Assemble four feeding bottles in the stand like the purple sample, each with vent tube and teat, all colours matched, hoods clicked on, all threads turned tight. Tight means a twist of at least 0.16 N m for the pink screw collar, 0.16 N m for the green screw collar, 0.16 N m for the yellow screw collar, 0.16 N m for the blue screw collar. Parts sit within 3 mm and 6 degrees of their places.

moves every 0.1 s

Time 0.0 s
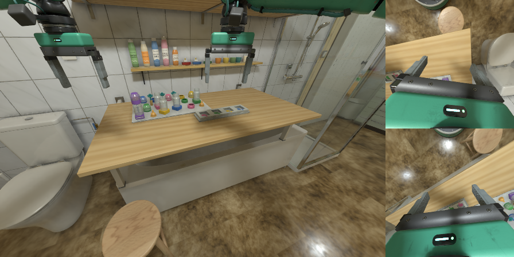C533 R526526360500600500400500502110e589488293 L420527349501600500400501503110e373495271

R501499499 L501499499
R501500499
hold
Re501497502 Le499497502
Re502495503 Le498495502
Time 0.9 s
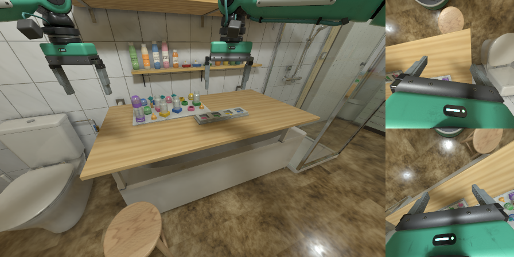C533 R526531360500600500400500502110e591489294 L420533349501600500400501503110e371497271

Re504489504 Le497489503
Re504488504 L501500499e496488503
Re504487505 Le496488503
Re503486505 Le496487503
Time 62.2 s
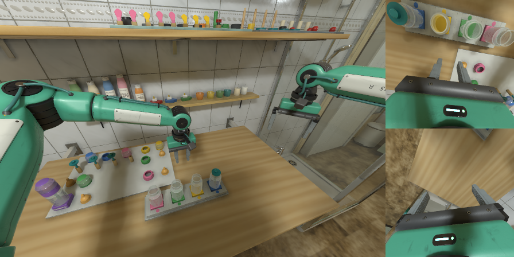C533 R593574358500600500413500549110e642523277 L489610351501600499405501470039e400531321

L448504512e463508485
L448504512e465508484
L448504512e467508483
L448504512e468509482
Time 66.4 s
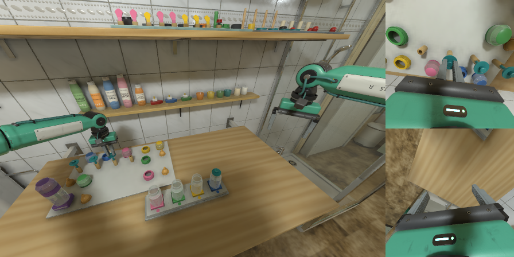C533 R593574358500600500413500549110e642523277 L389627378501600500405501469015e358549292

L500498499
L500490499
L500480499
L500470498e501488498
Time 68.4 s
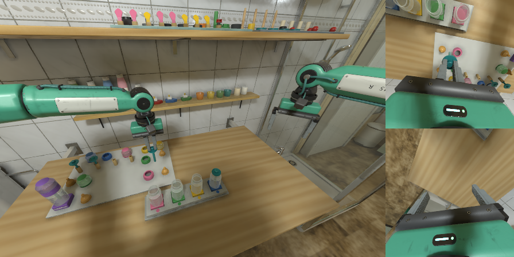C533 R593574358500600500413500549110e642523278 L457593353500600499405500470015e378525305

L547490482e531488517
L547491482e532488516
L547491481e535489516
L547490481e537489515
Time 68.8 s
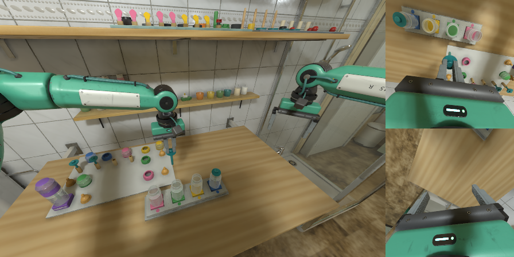C533 R593574358500600500413500549110e642523277 L481589344500600499405500470015e392519312

L546492482e538490514
L546495482e539492513
L544502483e538496512
L533520487500501499500
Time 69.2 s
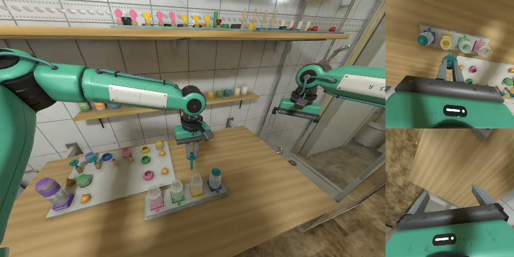C533 R593574358500600500413500549110e641523278 L501589337500600499405499470015e409515318

L520538491
L508544495
L501540498e509517510
L499532498
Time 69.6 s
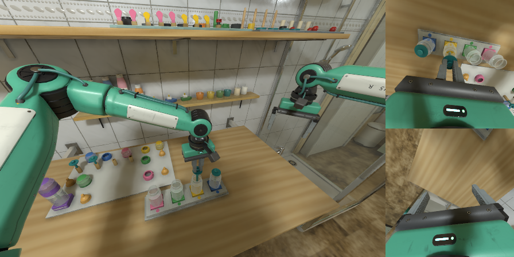C534 R593574358500600500413500549110e641522277 L505608335500600498404500471015e417523323

L499524499501500500500
L499515499
L498509499
hold
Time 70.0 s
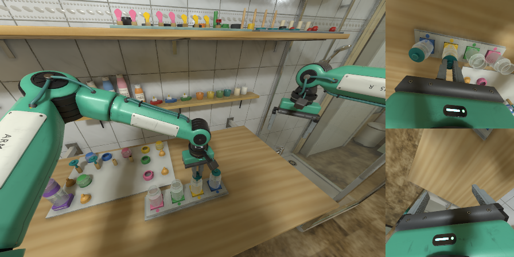C533 R593574358500600500413500549110e641523277 L505614335500600499404500471015e418526325

L499500499
hold
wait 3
L498500499
L497500499
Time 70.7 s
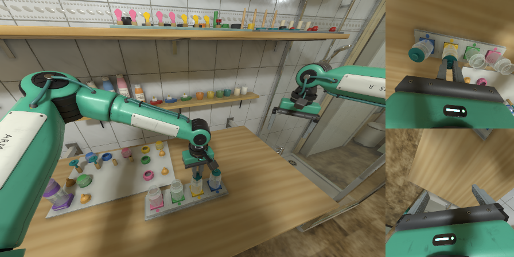C533 R593574358500600500413500549110e641523277 L505614335500600499404500471015e418526325

hold
hold
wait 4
L499501499
L498504499
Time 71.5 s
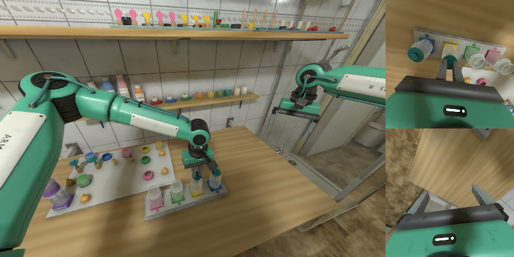C533 R593574358500600500413500549110e641523278 L504615335500600499404500471015e417527325

L498505499
L499504499
L499503499
L499502499
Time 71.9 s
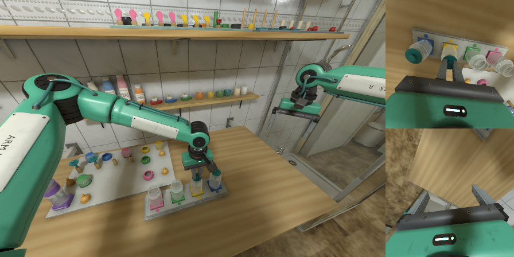C533 R593574358500600500413500549110e641523277 L504617335500600499404500470015e417528326

hold
hold
L499500499500500500516
hold
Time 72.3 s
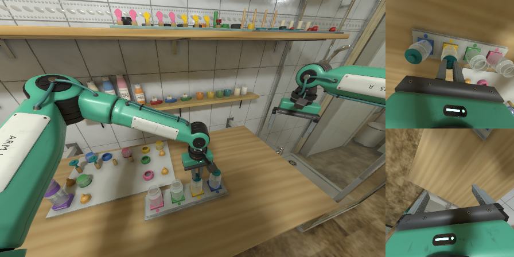C533 R593574358500600500413500549110e641523278 L504617335500600499404500470027e418528326

hold
hold
L498497499
L498490499
L495482500
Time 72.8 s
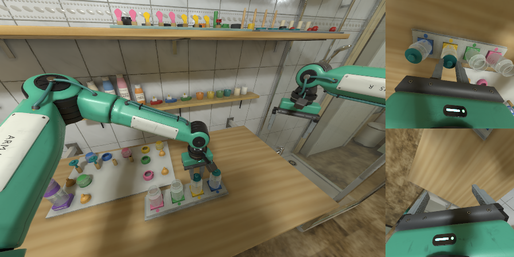C534 R593574358500600500413500549110e641523277 L504616335500600499404500470031e417527325

L484479503
L471480506e472491489
L459487509e464496487
L451495511500501500508e458503486
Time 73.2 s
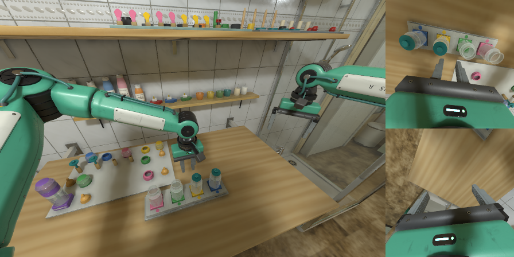C533 R593574358500600500413500549110e641523278 L492608338500600499404500470031e405524321

L448501512e457507484
L448503513e459509483
L449504512e461510482
L449504512e464510481
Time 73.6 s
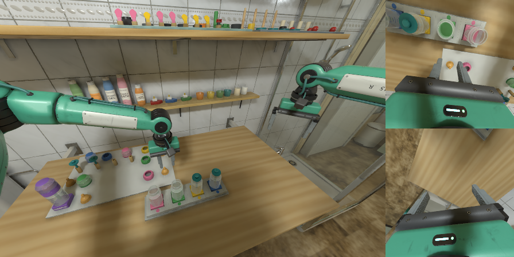C533 R593574358500600500413500549110e642523277 L470609344501600499404501471039e386527312

L448505512e465510479
L448505512
L449504512
L448504512
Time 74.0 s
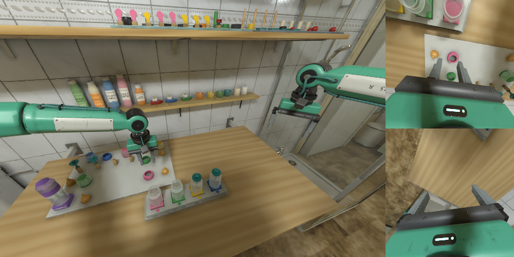C533 R593574358500600500413500549110e642523278 L447611350501600499404501471039e370533302

L448505512e476510479
L449505512e479509480
L450504512e481510481
L449504512e483511482
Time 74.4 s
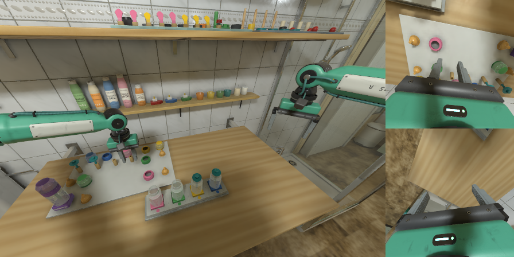C533 R593574358500600500413500549110e642523278 L425614356501600499404501471039e360538292

L449504512e486510484
L449504512e488510486
L450504512e490509488
L450504512e492508490
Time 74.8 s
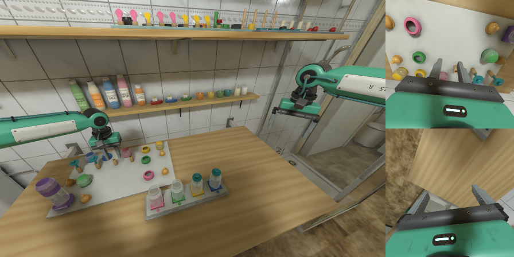C533 R593574358500600500413500549110e642523278 L402616362501600500404501472039e353542284

L450504512e494507492
L450504512500501500500e496506495
L454503511
L459503509
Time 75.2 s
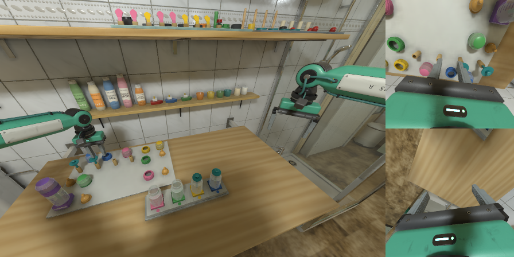C533 R593574358500600500413500549110e642523278 L380618368502600500404502472039e351545281

L468502507
L476501505
L485500503
L491500502
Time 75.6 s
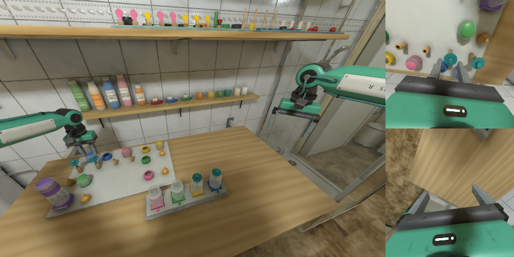C533 R593574358500600500413500549110e642523278 L369620371502600500404502472039e350547280

hold
hold
hold
hold
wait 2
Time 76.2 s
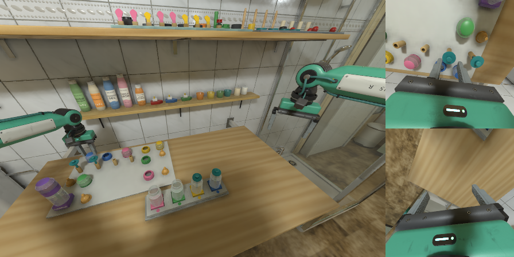C533 R593574358500600500413500549110e642523278 L368620371501600500404501472039e351547281

hold
L502498499
hold
hold
L500499498
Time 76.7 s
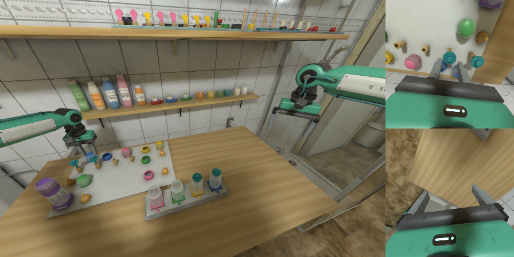C533 R593574358500600500413500549110e642523278 L368619371501600500404501472039e351547281

hold
L500499499
hold
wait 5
L501509499
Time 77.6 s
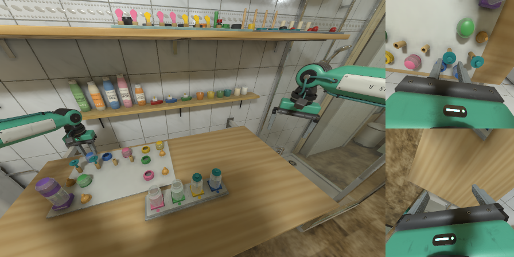C533 R593574358500600500413500549110e642523278 L368619371501600500404501472039e351547280

L501519500
L500518500
L500510500e501509504
L500503499e500507501
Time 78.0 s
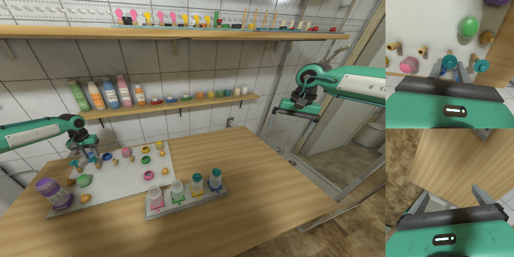C533 R593574358500600500413500549110e642523277 L368627372501600500404501472039e351550282

L500500498e501501502
hold
L501499499500500500469
L501499499
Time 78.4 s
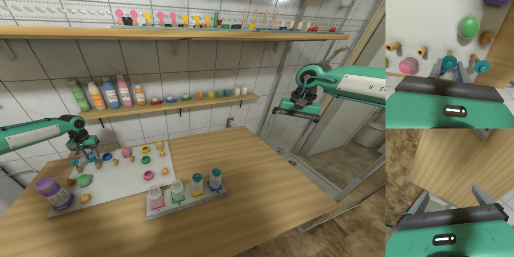C533 R593574358500600500413500549110e642523278 L368627372501600500404501472037e351551282

hold
hold
L500497499
L500490499
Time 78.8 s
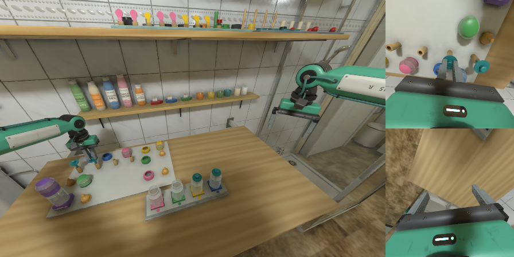C533 R593574358500600500413500549110e642523278 L368627372501600500404501472015e351551282

L501480499
L501470499
L504464498
L517465492
